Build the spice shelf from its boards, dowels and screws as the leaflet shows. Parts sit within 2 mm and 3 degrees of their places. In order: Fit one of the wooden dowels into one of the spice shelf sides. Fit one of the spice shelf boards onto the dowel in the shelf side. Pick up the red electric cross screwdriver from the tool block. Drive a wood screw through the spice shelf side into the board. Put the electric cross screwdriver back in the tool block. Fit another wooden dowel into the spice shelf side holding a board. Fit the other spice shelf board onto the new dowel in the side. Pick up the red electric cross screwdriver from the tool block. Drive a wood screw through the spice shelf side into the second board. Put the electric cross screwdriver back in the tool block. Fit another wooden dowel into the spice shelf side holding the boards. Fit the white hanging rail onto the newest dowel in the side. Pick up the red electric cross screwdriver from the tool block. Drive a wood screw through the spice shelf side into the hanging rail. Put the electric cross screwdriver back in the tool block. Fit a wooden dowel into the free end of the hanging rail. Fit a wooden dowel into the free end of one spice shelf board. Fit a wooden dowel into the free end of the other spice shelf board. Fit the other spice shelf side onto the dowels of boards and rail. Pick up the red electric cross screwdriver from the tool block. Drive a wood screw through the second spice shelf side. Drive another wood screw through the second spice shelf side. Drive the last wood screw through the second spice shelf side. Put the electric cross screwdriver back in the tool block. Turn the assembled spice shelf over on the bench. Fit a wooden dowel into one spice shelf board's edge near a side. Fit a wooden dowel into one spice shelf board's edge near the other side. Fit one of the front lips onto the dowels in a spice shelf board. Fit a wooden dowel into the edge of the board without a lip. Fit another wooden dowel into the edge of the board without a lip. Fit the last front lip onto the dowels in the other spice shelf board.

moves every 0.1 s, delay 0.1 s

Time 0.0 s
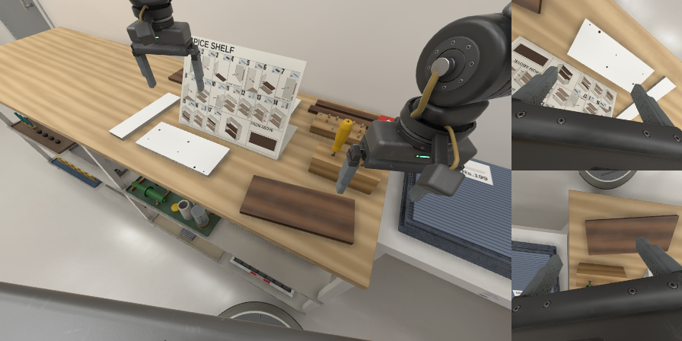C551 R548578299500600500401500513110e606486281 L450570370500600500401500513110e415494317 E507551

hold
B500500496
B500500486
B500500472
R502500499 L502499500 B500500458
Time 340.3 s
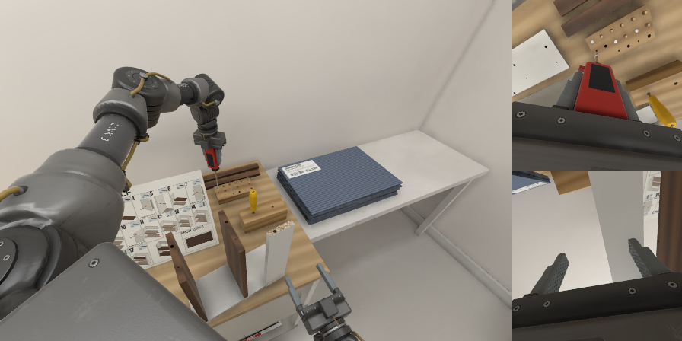C542 R530653314464500593407499464090e598639205 L455638417500600501595500469042e434549362 E532542

L504493491
L508487481
L512481468
L517477458
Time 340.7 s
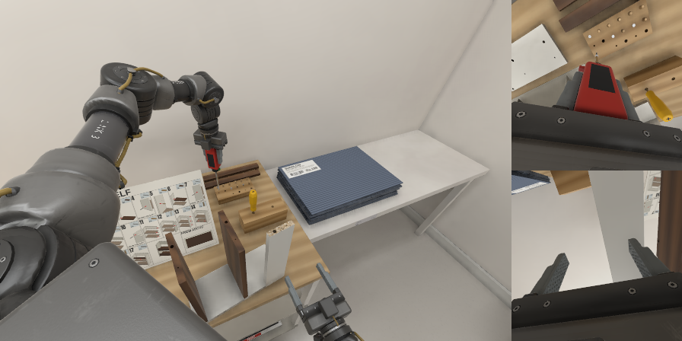C542 R530653314464500593407499464090e598639205 L457635412500600501595501469042e430547361 E532542

L519476452
L521478449e482480492
L522481447e488479493
L523485444e493484495
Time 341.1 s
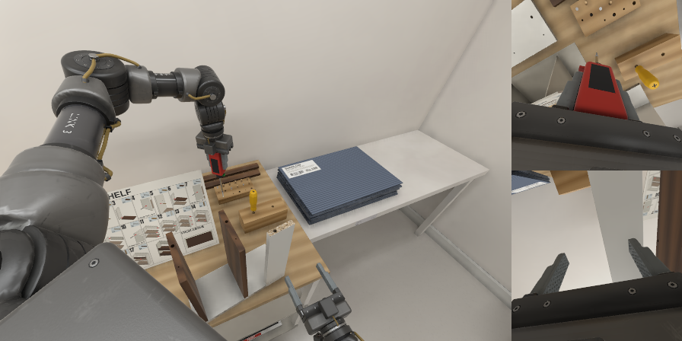C542 R530653315464500593407499464090e598639206 L465626394500600502595501469042e419540358 E532542

L523489445e499486497
L521493447e505485498
L521496450e510488500
L518499457e511495502
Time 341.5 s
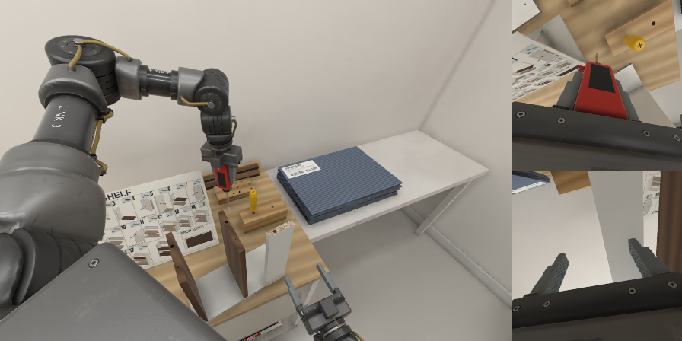C542 R530653314464500593407499464090e598639206 L474623372500600502595501469042e418534356 E532542

L513500469e509498502
L507501482e506499501
Le503498500
L500500498
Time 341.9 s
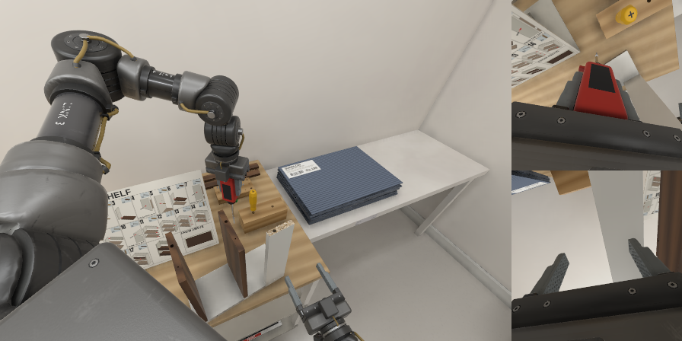C542 R530653314464500593407499464090e598639206 L478623361500600501595500469042e421532357 E532542

hold
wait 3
L501498499
hold
hold
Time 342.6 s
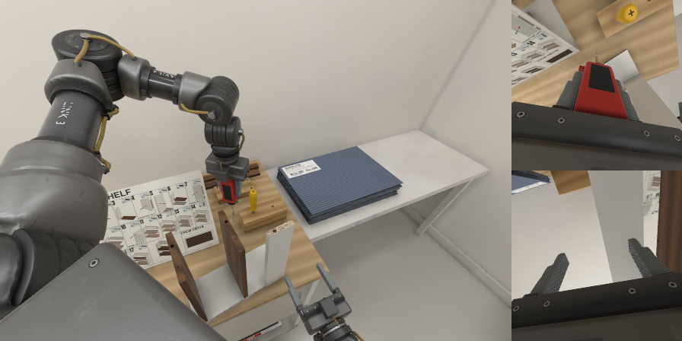C542 R530653314464500593407499464090e598639206 L478623361500600501595500469042e422532357 E532542

hold
B498500504
B491500518
R499499499 B482499536
L496498497 B474499552
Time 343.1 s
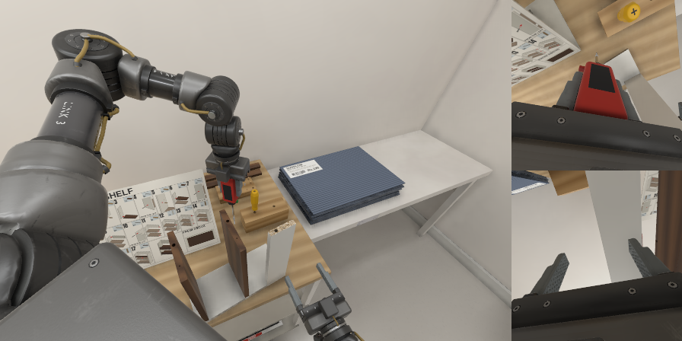C542 R530653314464500593407499464090e597639205 L478623361500600501595501469042e421532356 E532542

R494497497 L493497496 B470498560
B469498563
B471498557
B477499544
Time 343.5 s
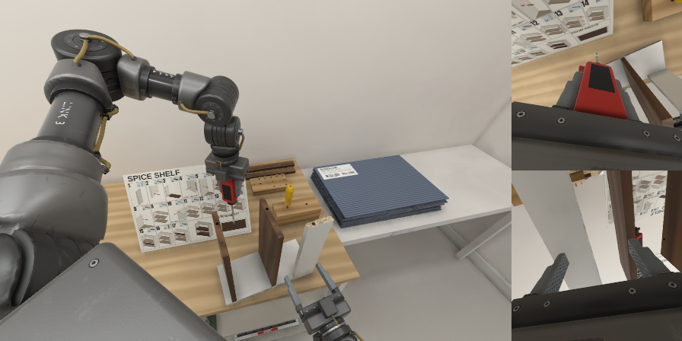C542 R530652315464500593407499464090e599639207 L478623361500600501595500469042e419532354 E533542

B486499527
L505500501
R504502501 L505500502
hold
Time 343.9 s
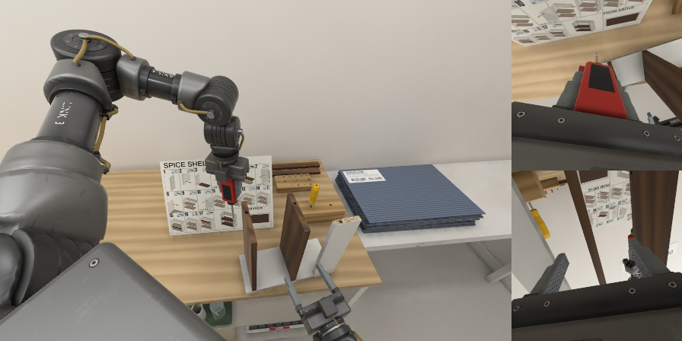C542 R530652315464500593407499464090e599639207 L478623361500600501595500469042e422532358 E533542

R501500500
hold
hold
hold
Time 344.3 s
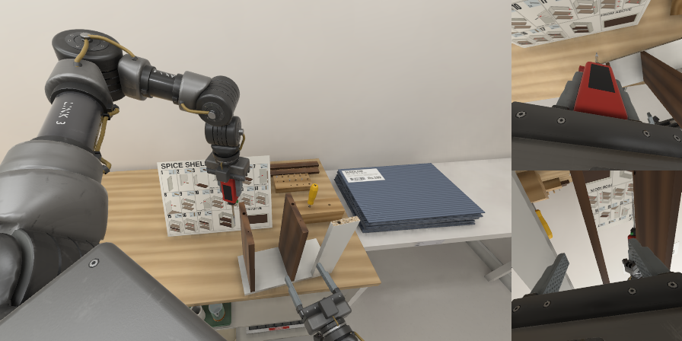C542 R530652315464500593407499464090e598639206 L478623361500600501595500469042e422532357 E532542

hold
R498503503500502496460
R494507504499505492460
R494517504499507493461
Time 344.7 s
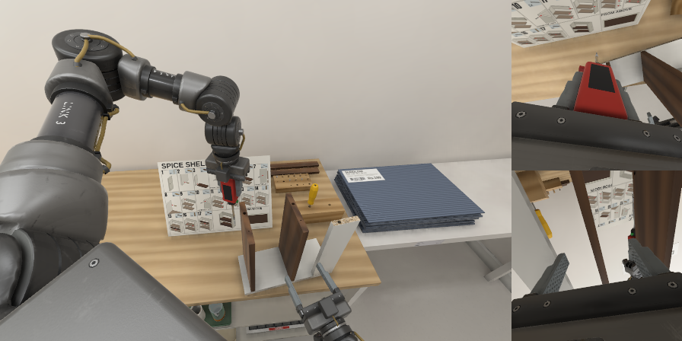C542 R529653315465501594406502465077e595640206 L478623361500600501595500469042e422532357 E532542

R498525505500509497500
R501526508501508503500
R502518509501505507500
R502510507501502506500
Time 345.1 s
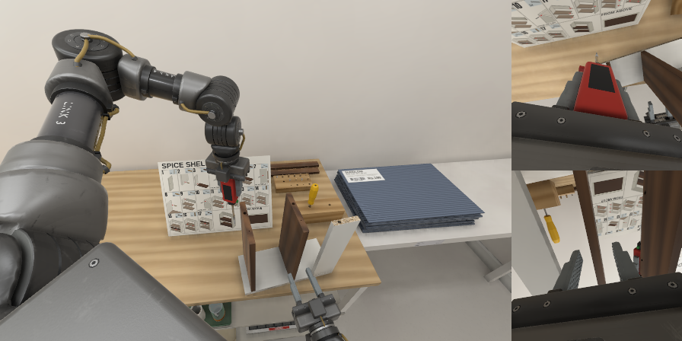C542 R529661318475502597403505475045e588644206 L478623361500600501595500469042e422532357 E532542

hold
hold
hold
hold
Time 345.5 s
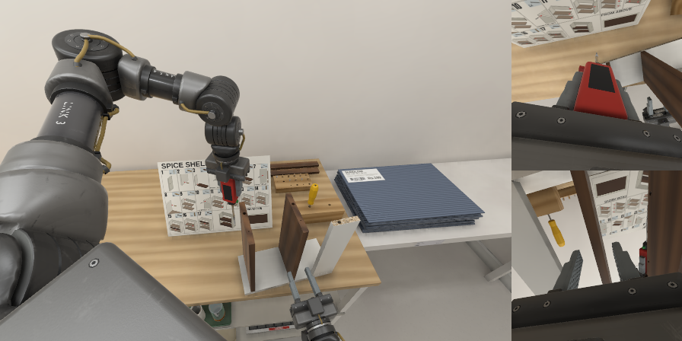C542 R529664319476500597403500476045e585645207 L478623361500600501595500469042e422532357 E532542

hold
hold
R499499504
R498499510500501500500
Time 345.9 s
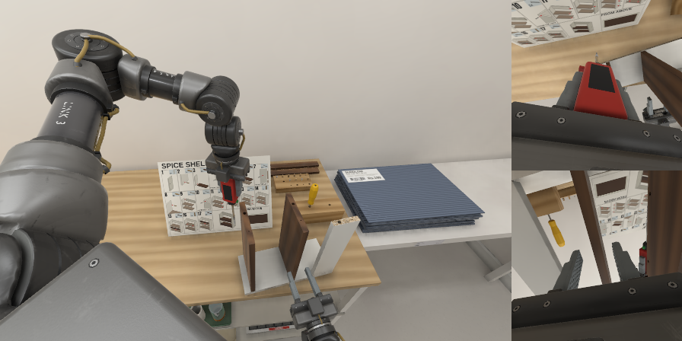C542 R529664319476500597403500476045e585645206 L478623361500600501595500469042e422532357 E532542

R495499519
R493499526
R493500531
R493500532
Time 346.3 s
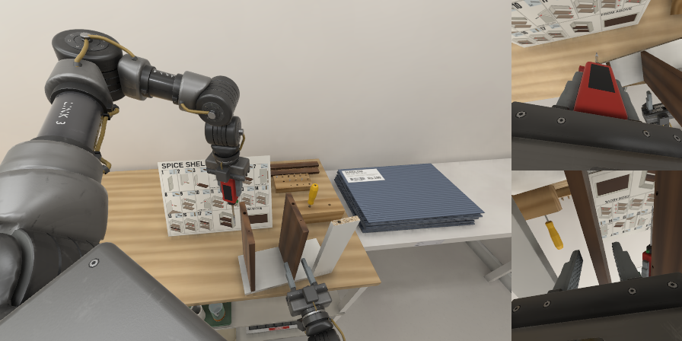C542 R527664328477500597403500477045e581645212 L478623361500600501595500469042e422532357 E532542

R493500530e489496528
R494500526
R496499519
R497500511
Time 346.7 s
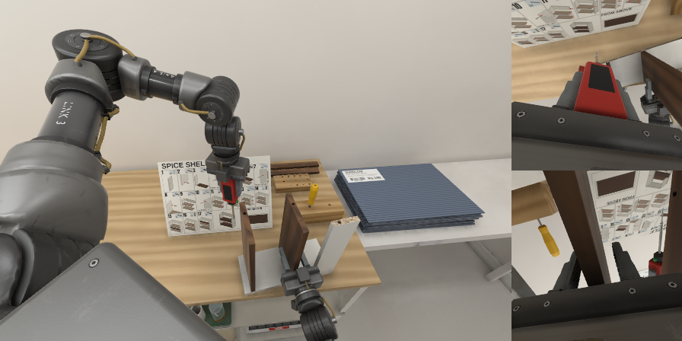C542 R524664339477500597403500477045e576644223 L478623361500600501595500469042e422532357 E532542

R499500505
R500500501
hold
R500499499500500500460
R500500499500500500460
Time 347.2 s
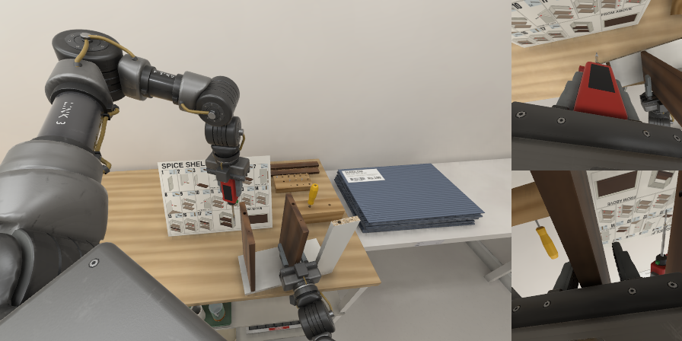C542 R524664342477500597403500477045e575644226 L478623361500600501595500469042e422532357 E532542

R500500499500500500460
R500500500500500500468
hold
hold
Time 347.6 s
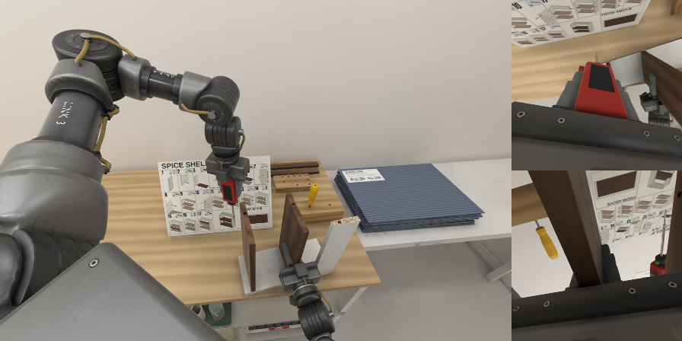C542 R524664342477500597403500477015e575644226 L478623361500600501595500469042e422532357 E532542

hold
hold
R500497500 L503489504
R501493500 L506478509
R501484500501500496500 L513467518
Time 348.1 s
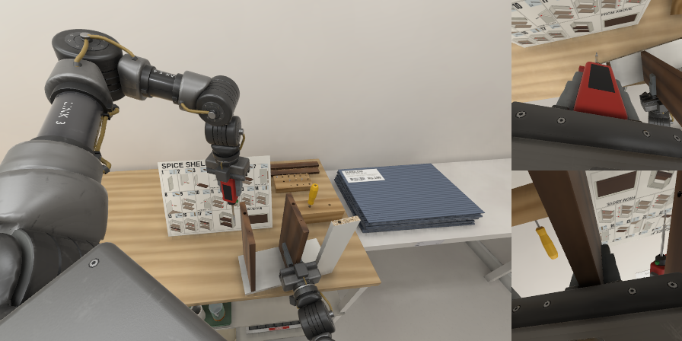C542 R524664342477500597403500477015e575644226 L479622361500600501595500469042e422531357 E532542

R501473500502500492500 L517463524e518472495
R500463500504500486500 L518471524e521473495
R501455500506500481500 L514482520
R502455501507500477500 L508492511
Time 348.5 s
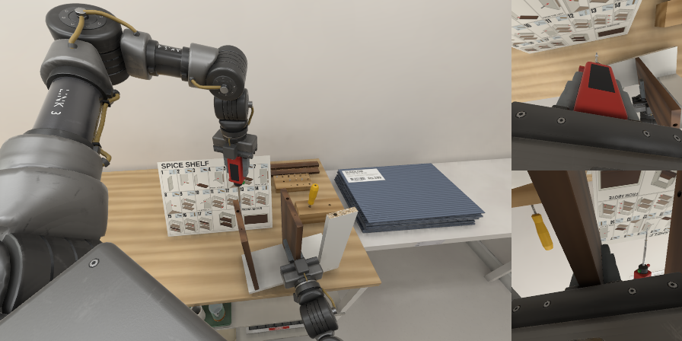C542 R524656341478503597403513478015e579642226 L484609370500600500595500469042e428522354 E532542

R502460502508500477500
R503470503508500476500e515489514
R504477502507500476500e514489513
R506484502506500477500e512490511
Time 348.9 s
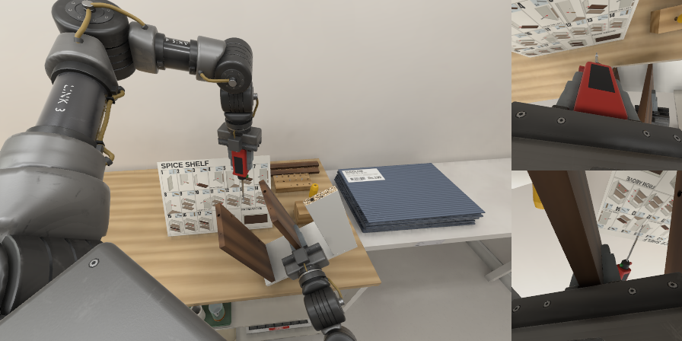C542 R525641342479501598415549481015e586638231 L486608373500600501595500469042e431520354 E532542

R506488502506500478500e510491509
R508490504506501478500e509491510
R507490504505501476500
R508489504505501476500
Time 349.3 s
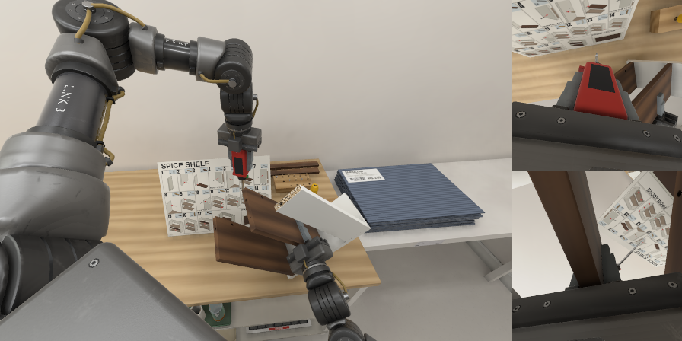C542 R527638344480501598438577486015e590635236 L486608373500600501595500469042e430521355 E532542

R507490504505500475500
R509489504506501476500
R509489504506501475500
R509489504506501475500
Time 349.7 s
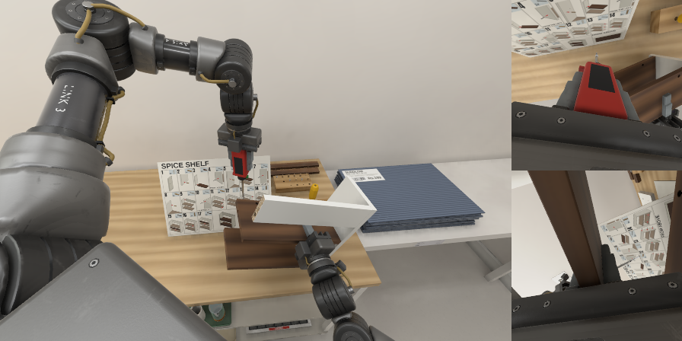C542 R531635346481501598470595493015e594631239 L486608373500600501595500469042e431521355 E532542

R509489505505501475500e511487512
R509490505505501475500e511486512
R509489505505501475500e511486511
R509489505505501475500e510487510
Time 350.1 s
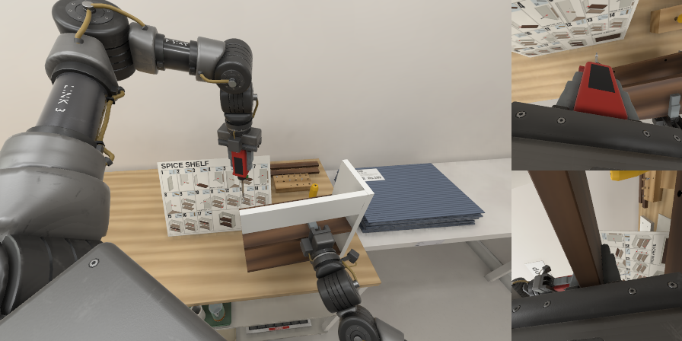C542 R535631349483500599512599502015e599625245 L486608373500600501595500469042e431521355 E532542

R509489504504501474500e510487510
R509488504504501474500e510486510
R509488504505501474500e509486510
R508489504505500474500e508486510
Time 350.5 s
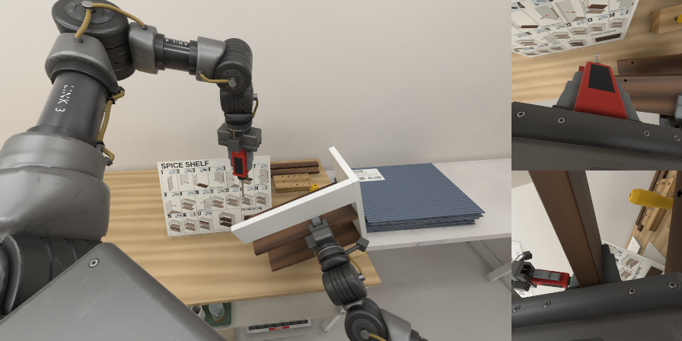C542 R539628351485501599549587507015e602619249 L486608373500600501595500469042e430521355 E532542

R507491504504500474500e508486509
R507492503504501475500e506487509
R506495502504501474500e505488509
R505499502504500475500e503490508
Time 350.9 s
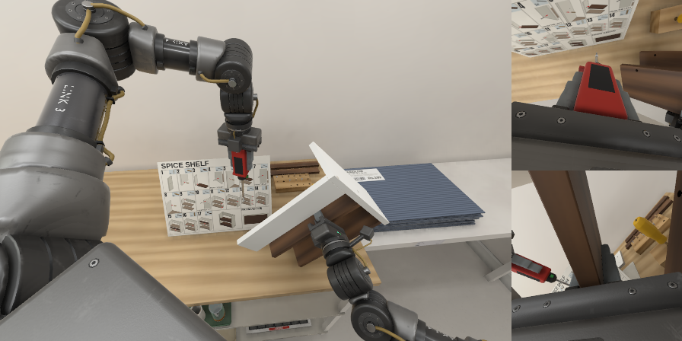C542 R542626353486500599574566510015e605615251 L486608373500600501595500469042e430521354 E532542

R504503502504500475500e502492506
R504511501504500476500e498497505
R503518500503501475500e495500504
R502524500503501476500e493503503
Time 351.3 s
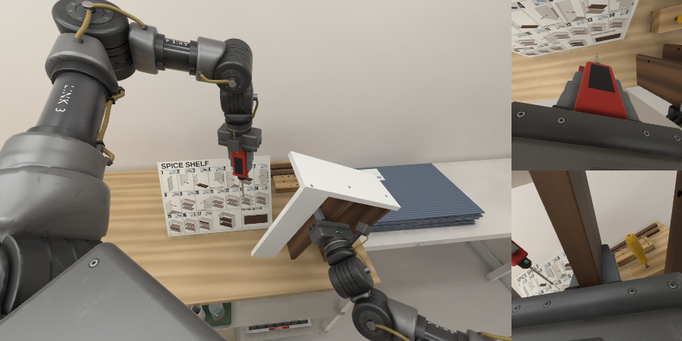C542 R544629355486499599594531513015e604613254 L486608373500600501595500469042e430521355 E532542

R501525499503500479500e491505502
R500524499502500484500e491507501
R500520499501500489500e492506500
R500515498500500494500e493506500
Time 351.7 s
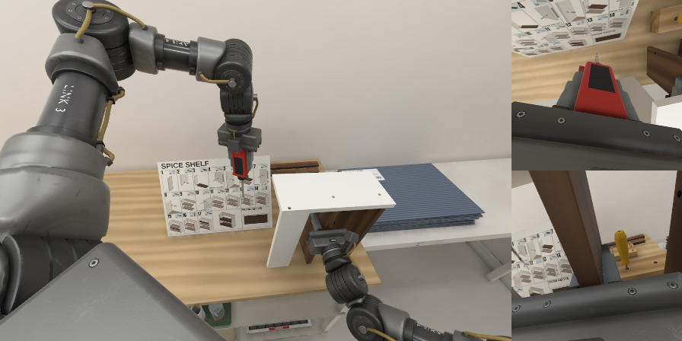C542 R545639355486499599599506514015e601615254 L486608373500600501595500469042e430521355 E532542

R500509498e495504500
R500504498e497502500
R500501498e499501500
R500500498e499501500
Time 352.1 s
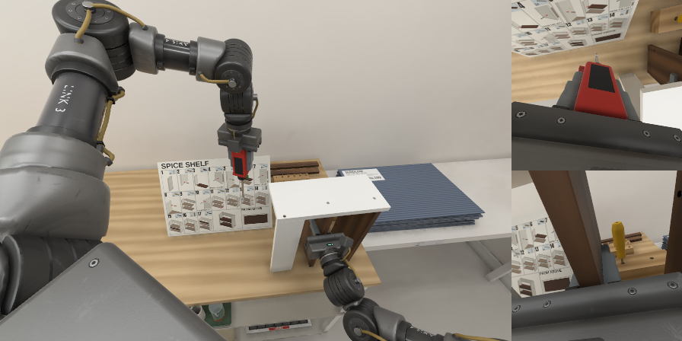C542 R545645355486500599599500514015e599617254 L486608373500600501595500469042e431521355 E532542

Re500501500
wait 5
L500498499
hold
hold
L501491496500501500500
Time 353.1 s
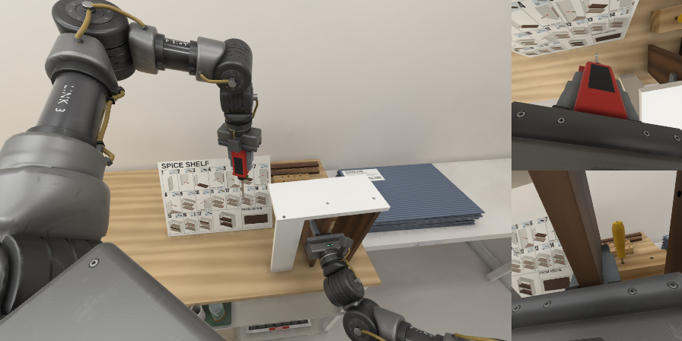C542 R545645355486500599599500514015e599617254 L486608373500600501595500469042e431521355 E532542

L503482494500502500500
L507468490500503500500e504476490
L510457486500504500500e507466485
L513448482500506500500e508461481
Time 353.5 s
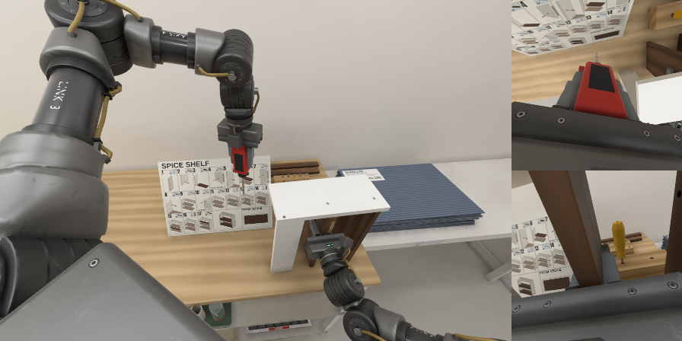C542 R545645355486500599599500514015e600617254 L488602371500600501594500467042e431516353 E532542

L515445478500507500500e511457476
R501499498500501500500 L517446476500506501500e513458475
L518450474500506501500e514463475
L521456470500506500500e515465473
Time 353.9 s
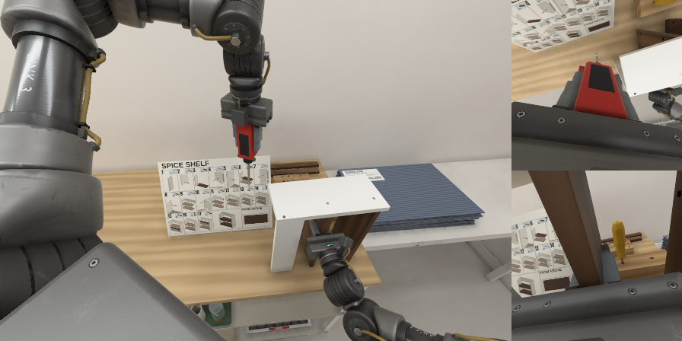C542 R545645355486500599599500514015e599617254 L494579362500600501591501459042e436497342 E532542

L524463465500506500500e517469474
R500499499 L529473459500506500500e520476480
L532484455500506500500e524484486
L532497456500506500500e525492492
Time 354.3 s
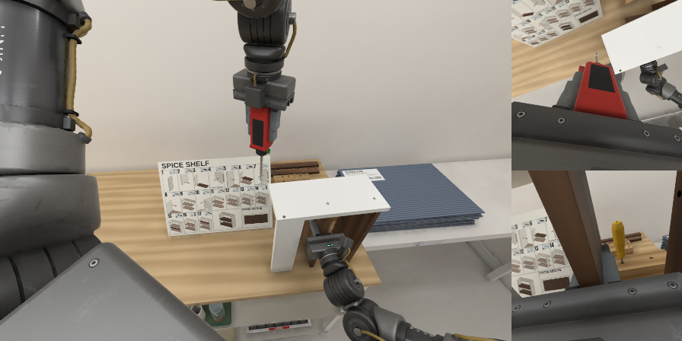C542 R545645355487500599599500513015e599617255 L504566348500600501587501451042e444486334 E532542

L528506460499506500500e525498496
L521509469499504500500
L514507480499503500500
L507503490
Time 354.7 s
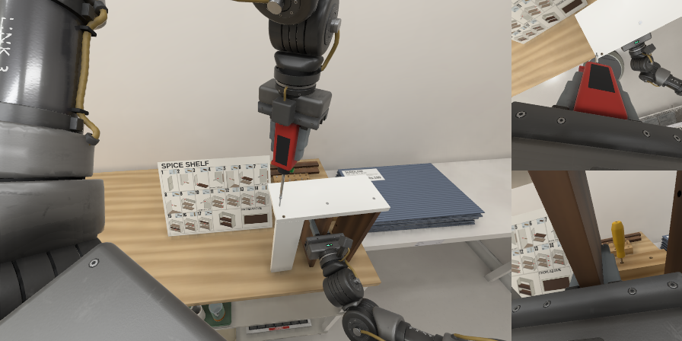C542 R545645355487500599599500513015e599617255 L514567334499600501584501445042e452486332 E532542

hold
hold
hold
hold
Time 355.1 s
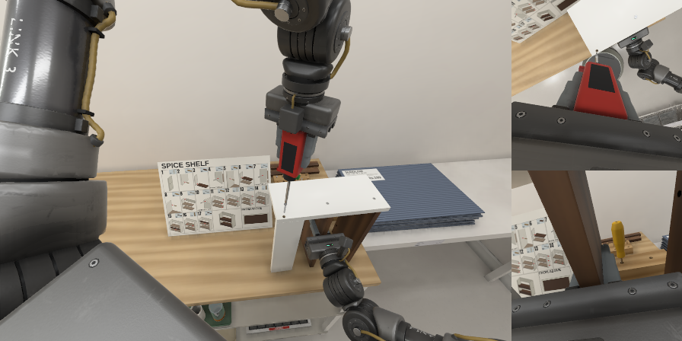C542 R545645355487500599599500513015e599617255 L516568332499600500583501444042e453486332 E532542

R500499499 L500499499
hold
L500501499
L499503499500500499500
L499506500
L500508500
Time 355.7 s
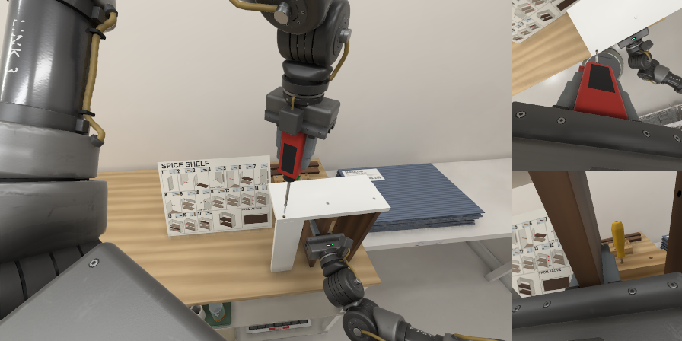C542 R545645355487500599599500513015e599617255 L515569332500600500583500444042e452487334 E532542

L500509500
L500509499
L500509499
L499509499
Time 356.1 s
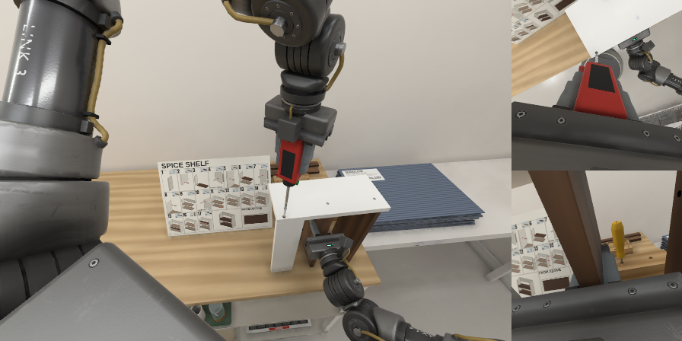C542 R545645355487500599599500513015e599617254 L516573333500600500583500444042e453489335 E532542

L499508499
L500506499
hold
L500500499
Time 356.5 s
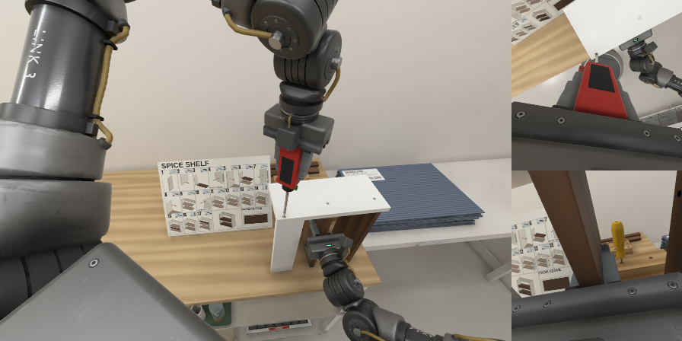C542 R545645355487500599599500513015e599617254 L516577333500600500583500444042e454491337 E532542

hold
hold
hold
L499501499
L499503499
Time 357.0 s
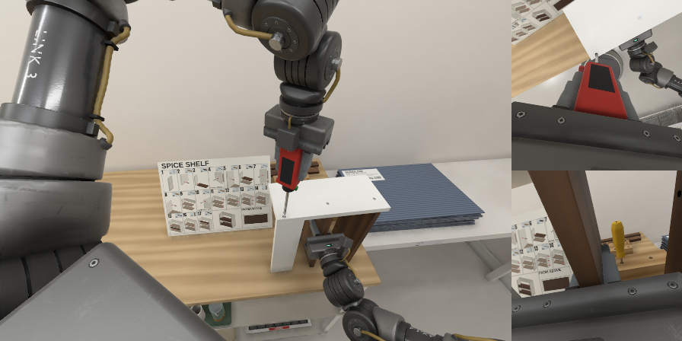C542 R545645355487500599599500513015e599617255 L516577333500600500583500444042e454491337 E532542

L500504499
L500504500
L500505500
hold
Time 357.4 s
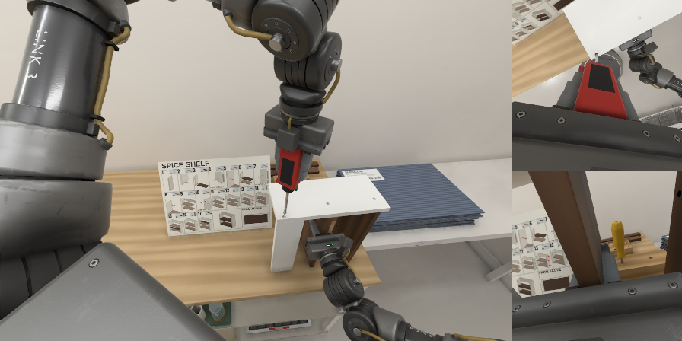C542 R545645355487500599599500513015e599617255 L516577333500600501583500445042e454491337 E532542

L499505500
hold
hold
L500505500
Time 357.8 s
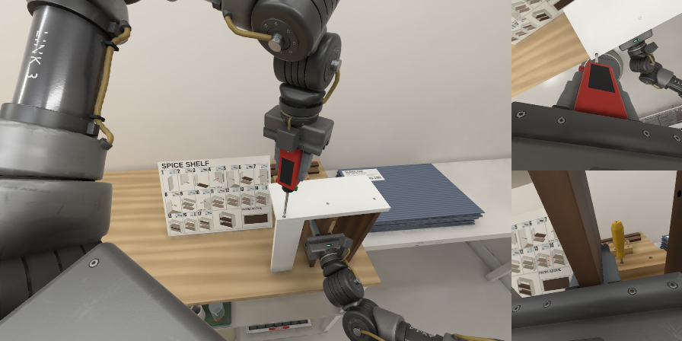C542 R545645355487500599599500513015e599617255 L516577333500600501583500445042e454491338 E532542

L500505500
hold
hold
hold
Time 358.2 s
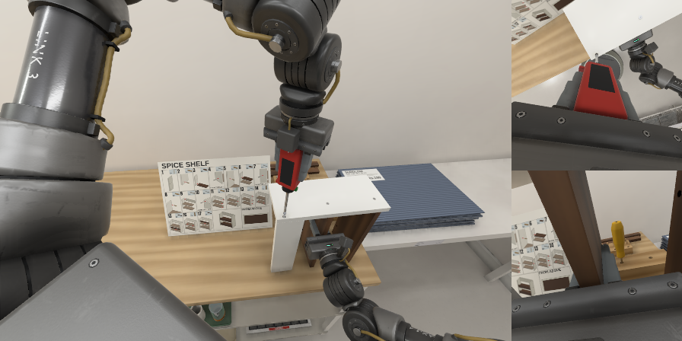C542 R545645355487500599599500513015e599617255 L516577333500600501583500445042e454491338 E532542

hold
hold
L500506500
L500508500
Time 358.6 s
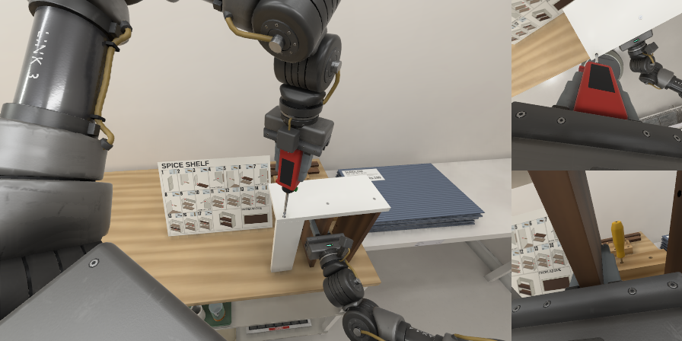C542 R545645355487500599599500513015e599617255 L516577333500600501583500445042e454491338 E532542

L500510500
L500511500
L500512501
hold
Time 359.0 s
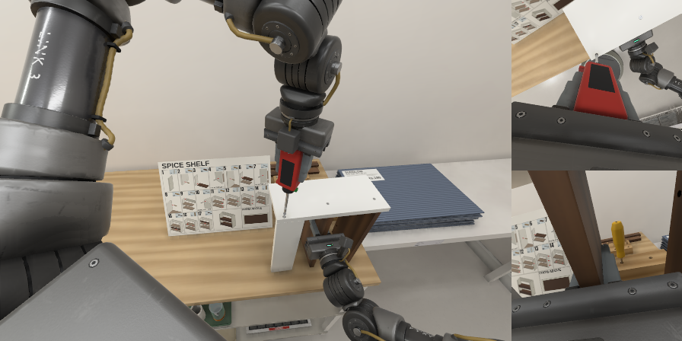C542 R545645356487499599599500513015e599617255 L516578333500600501583500445042e455491338 E532542

hold
L499512501
L499512501
hold
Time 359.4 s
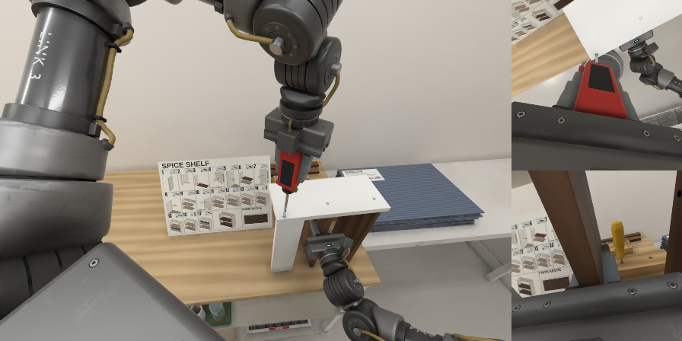C542 R545645356487500599599500513015e599617255 L516578333500600501583500445042e455491338 E532542

hold
L500512501
L500512501
hold
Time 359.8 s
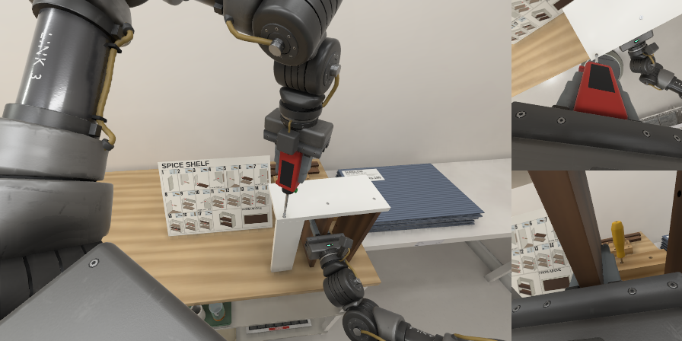C542 R545645356487500599599500513015e599617255 L516579333500600501584500445042e455492338 E532542

hold
L500512501
hold
L500512501
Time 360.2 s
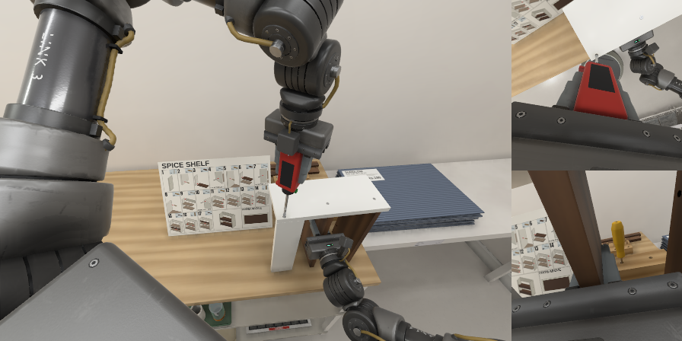C542 R545645356487500599599500513015e599617255 L516579333500600501584501445042e455492339 E532542

hold
L499512501
hold
L500512501
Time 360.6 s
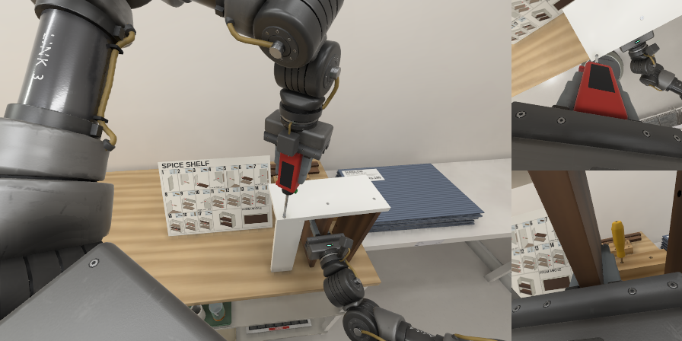C542 R545645356487500599599500513015e599617255 L516579333500600501584501445042e455492339 E532542

hold
L500512501
hold
L499512501
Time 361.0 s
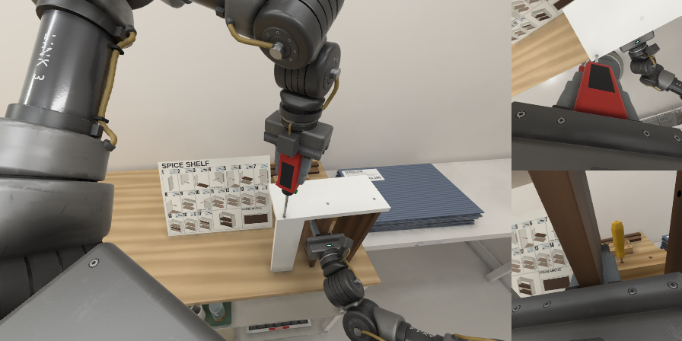C542 R545645356487500599599500513015e599617255 L516580333500600501584501445042e455492339 E532542

L499512501
hold
L500512501
L500512501
